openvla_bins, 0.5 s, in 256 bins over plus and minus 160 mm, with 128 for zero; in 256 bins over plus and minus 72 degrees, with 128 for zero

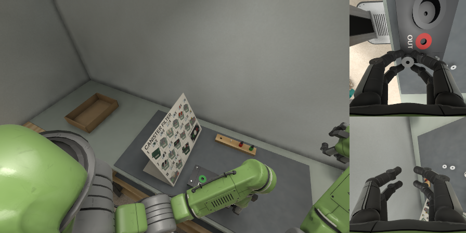R 525 85 501, 41 15 90, -48 87 8, 25, tips 18 -20 147, 18 20 146, -18 20 147, -18 -20 147. L 231 338 621, 0 68 74, 51 -63 58, 14, tips 18 15 147, 18 -15 147, -18 -15 147, -18 15 146. Base. Camera 1647, 0 -67 -74

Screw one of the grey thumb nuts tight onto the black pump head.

128 128 128 128 128 128 50 128 128 128 128 128 128 128 128 128 128 128 128 128 128 128 128 56 50 29 128 128 128 128 128 128 128 128 128 128 128 128 128 128 128
